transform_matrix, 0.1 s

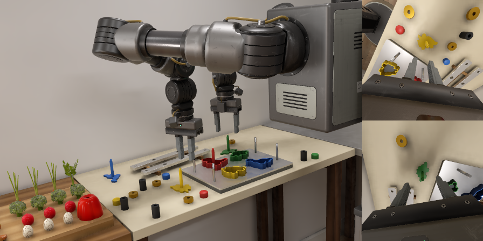R 593 -52 936, 0 0 -100, -91 -42 0, 67. L 435 239 941, 0 0 -100, 91 42 0, 28. Base. Camera -558 850 1347, 83 -50 -24, -53 -84 -8
right matrix: 0.422 -0.906 -0.004 0.593 -0.906 -0.422 -0.001 -0.052 -0.001 0.004 -1.000 0.936; gripper: 0.067
left matrix: -0.425 0.905 -0.003 0.435 0.905 0.425 -0.005 0.239 -0.003 -0.004 -1.000 0.941; gripper: 0.028
base: 0.000 0.000 0.000

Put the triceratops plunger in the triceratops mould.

right matrix: 0.422 -0.906 -0.004 0.594 -0.906 -0.422 0.000 -0.053 -0.002 0.004 -1.000 0.936
left matrix: -0.336 0.942 -0.003 0.425 0.942 0.336 0.004 0.268 0.005 -0.001 -1.000 0.936
